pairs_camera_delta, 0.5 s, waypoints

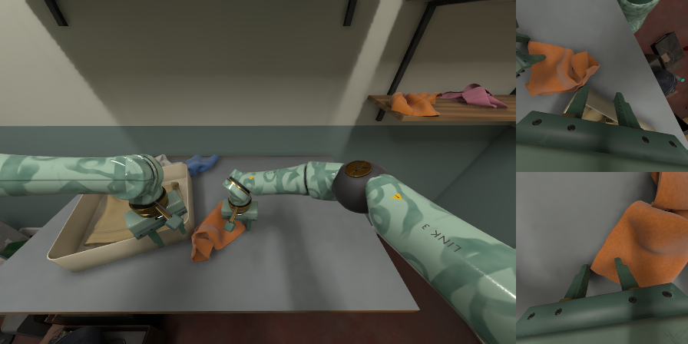R -62 194 612, -5 75 65, -100 -6 -1, 46. L -228 167 453, 0 77 64, -75 42 -50, 46. Base. Head 0 40. Camera 556, 0 -77 -64

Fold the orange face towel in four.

R: position x=+0 y=+2 z=+1 rotation rx=-0.1 ry=+0.5 rz=+0.1 grip=-28 | L: position x=+0 y=+0 z=+1 | base forward=+0 left=+0 turn_left=+0.0 | head pan=-0.2 tilt=-0.3
